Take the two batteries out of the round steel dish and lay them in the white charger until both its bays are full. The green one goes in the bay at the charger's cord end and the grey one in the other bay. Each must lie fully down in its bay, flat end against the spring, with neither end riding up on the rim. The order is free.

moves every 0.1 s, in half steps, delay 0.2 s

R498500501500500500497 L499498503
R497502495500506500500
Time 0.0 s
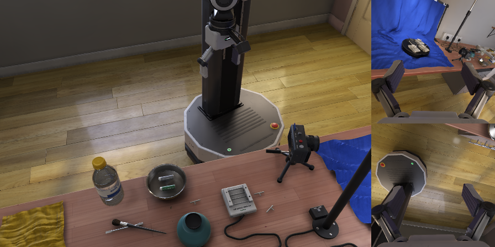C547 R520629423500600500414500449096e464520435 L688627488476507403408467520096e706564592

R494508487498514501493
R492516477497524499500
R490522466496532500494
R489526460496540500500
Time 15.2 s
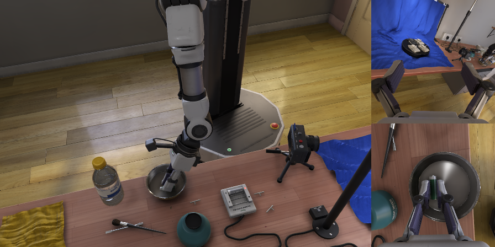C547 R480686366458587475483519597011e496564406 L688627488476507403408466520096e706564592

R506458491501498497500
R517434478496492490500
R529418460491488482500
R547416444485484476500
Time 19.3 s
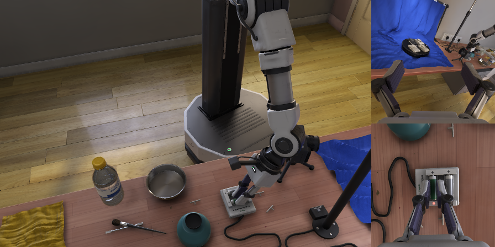C547 R530684353455588483476506597011e538576409 L688627488476507403408466520096e706563591

hold
R498496504
R497482502
R497464502500500500519
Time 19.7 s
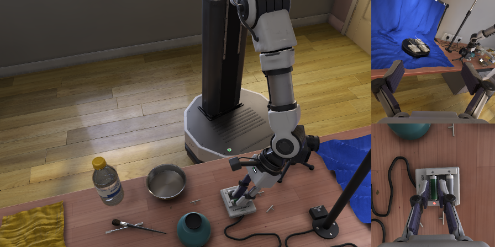C547 R530685353455588484475505597017e539575409 L688627488476507403408466520096e706564592

R494440506
R490426514500500500540
R487418520502500499537
R484426524502500499525
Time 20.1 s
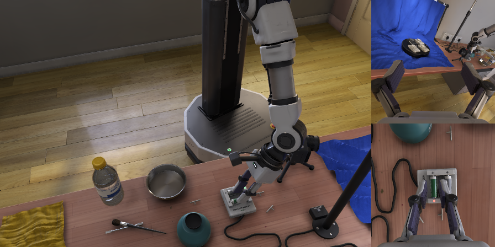C547 R530679354455588484475505597030e538568409 L688627487476507403408466520096e706564592

R486444519
R488464515
R493482507
hold
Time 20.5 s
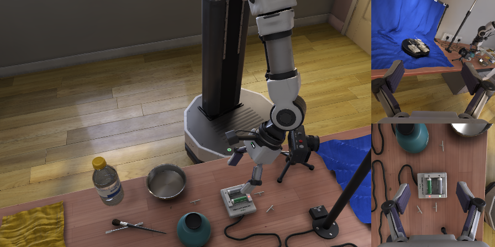C547 R528665357456588484475506597080e534552410 L688627488476507403408466520096e706564592

hold
hold
hold
hold
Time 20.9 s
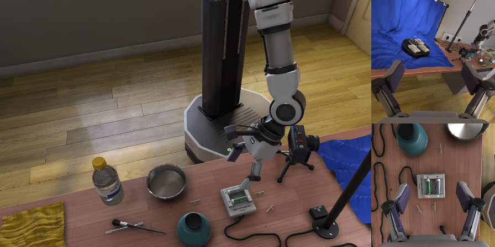C547 R527662358456588484475505597080e533550410 L688627488476507403408466520096e706564592

R497500502
hold
hold
hold
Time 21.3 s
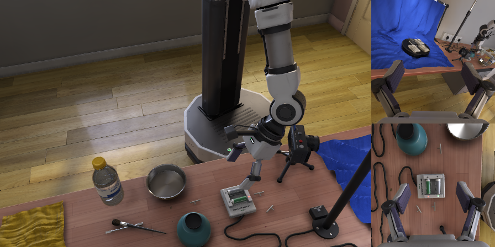C547 R527662358456588484475505597080e533550410 L688627488476507403408466520096e706564592

hold
hold
hold
hold
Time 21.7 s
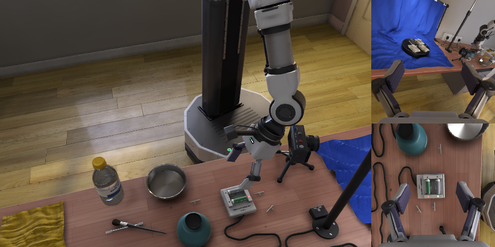C547 R527662358456588484475505597080e533550410 L688627488476507403408466520096e706564592

done
